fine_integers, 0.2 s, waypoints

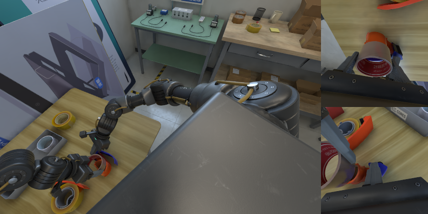R 482 73 73, 2 69 -73, 100 -2 1, 0. L 399 90 118, 5 -34 -94, 99 13 1, 83. Base. Camera 99 -50 757, 42 -39 -82, -69 -73 0
48176,7320,7349,-17961,-17711,-7220,0,39893,8964,11769,18876,21466,-3205,8321,0,0,0

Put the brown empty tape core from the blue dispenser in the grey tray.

48188,7187,6107,-18145,-17804,-6981,27,40120,8958,11704,18880,21476,-3245,8008,5,0,-4
